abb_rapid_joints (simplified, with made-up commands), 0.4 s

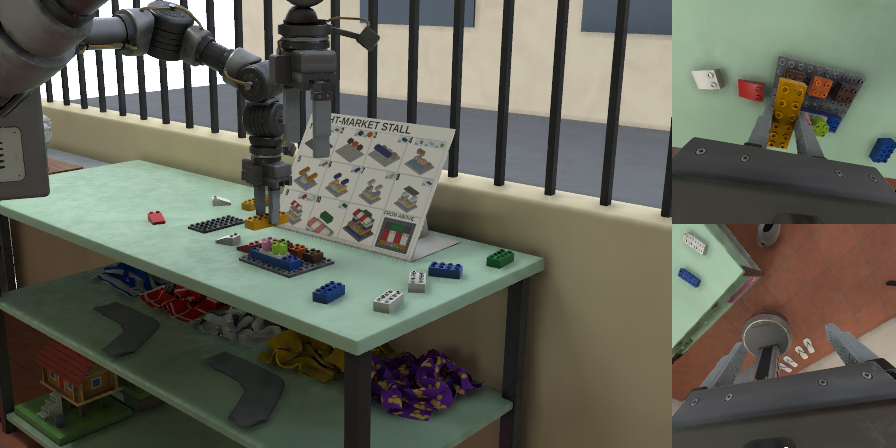R joints 132 40 -116 117 -78 29 163, 460 -293 363, 0 0 -100, 0 -100 0, 110. L joints 93 33 -117 82 -65 6 -15, 573 311 91, -1 0 -100, 41 -91 0, 31. Torso joints 764. Base. Camera 111 -1333 560, 34 90 -27, 94 -35 0
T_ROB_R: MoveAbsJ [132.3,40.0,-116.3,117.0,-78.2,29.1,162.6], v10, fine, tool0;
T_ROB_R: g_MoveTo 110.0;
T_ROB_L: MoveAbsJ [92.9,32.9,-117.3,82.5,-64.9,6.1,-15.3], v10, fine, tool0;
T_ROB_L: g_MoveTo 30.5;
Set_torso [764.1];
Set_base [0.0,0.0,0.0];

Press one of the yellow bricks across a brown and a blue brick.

T_ROB_R: MoveAbsJ [132.2,40.1,-116.3,116.9,-78.1,29.1,162.5], v10, fine, tool0;
T_ROB_L: MoveAbsJ [91.8,31.8,-117.5,80.5,-64.1,5.9,-15.9], v30, fine, tool0;
T_ROB_L: g_MoveTo 0.1;
Set_base [-0.1,0.0,0.0];
